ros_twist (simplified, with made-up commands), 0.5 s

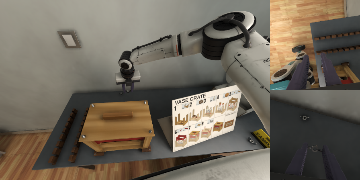R 571 -60 138, 24 0 -97, -1 -100 0, 37. L 280 360 328, 0 -1 -100, 99 -14 0, 30. Base. Head -12 46. Camera 149 -17 580, 68 -15 -72, -21 -98 0

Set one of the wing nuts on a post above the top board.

right_twist: {linear: {x: -0.120, y: 0.148, z: 0.130}, angular: {x: 0.00, y: -0.01, z: 0.09}}
right_gripper: {position: 0.027}
left_twist: {linear: {x: 0.000, y: 0.000, z: 0.000}, angular: {x: 0.00, y: 0.00, z: 0.00}}
left_gripper: {position: 0.030}
cmd_vel: {linear: {x: 0.000, y: 0.000}, angular: {z: 0.000}}
head: {pan: 0.00, tilt: 0.00}
